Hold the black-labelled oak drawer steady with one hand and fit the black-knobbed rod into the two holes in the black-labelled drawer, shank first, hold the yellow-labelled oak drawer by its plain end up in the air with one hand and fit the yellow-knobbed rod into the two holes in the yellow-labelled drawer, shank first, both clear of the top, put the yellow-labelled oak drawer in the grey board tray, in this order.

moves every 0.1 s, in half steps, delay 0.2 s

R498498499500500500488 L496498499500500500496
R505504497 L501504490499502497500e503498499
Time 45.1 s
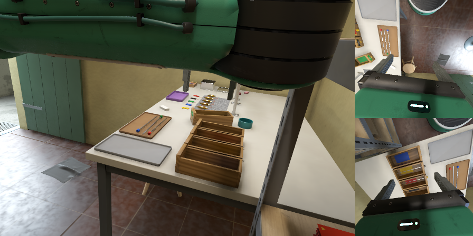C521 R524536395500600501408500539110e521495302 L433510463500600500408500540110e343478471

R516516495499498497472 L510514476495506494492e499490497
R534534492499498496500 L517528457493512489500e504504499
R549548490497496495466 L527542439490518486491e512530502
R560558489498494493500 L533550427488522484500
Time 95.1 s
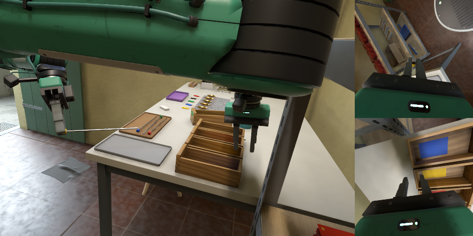C521 R554574391511599497406512531032e522499305 L434565379535575445477564573011e342534466

R498518499
R498510499
hold
hold
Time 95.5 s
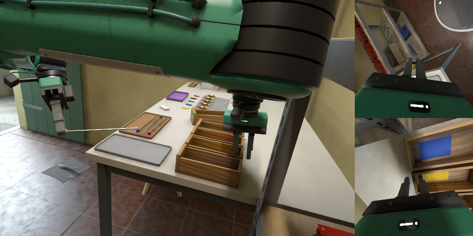C521 R554579391511599497406512531024e522500307 L434565379535575445477564573011e342534466

R496496499500500500492
hold
R498496499501500498484
hold
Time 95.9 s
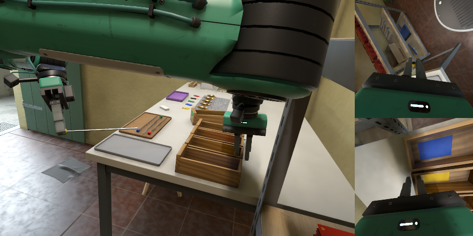C521 R554580391511599497406512531016e522500307 L434565379535575445477564573011e342534466

hold
hold
hold
R498498499499500497500
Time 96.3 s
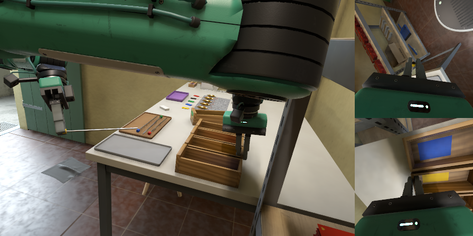C521 R554580391511599497406511531007e522500307 L434565379535575445477564573011e342534466

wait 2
R496496499
R487486502501500503500
R475474507502500507500
R465462510503500509500
R460454513505500512500
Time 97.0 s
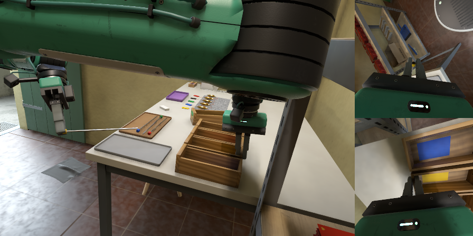C521 R553579392510600497405510531007e522500306 L434565379535575445477564573011e342534466

R467448511505500512500
R477446506501500509500
R484446503501498504500
R484452505501492503500
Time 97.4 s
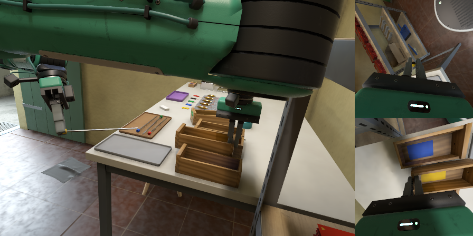C521 R546570394502600500405502531006e521499305 L434565379535575445477564573011e342534466

R474470511502480501500
R464488516500470500500
R458496520500466500500
R456498520499466502500
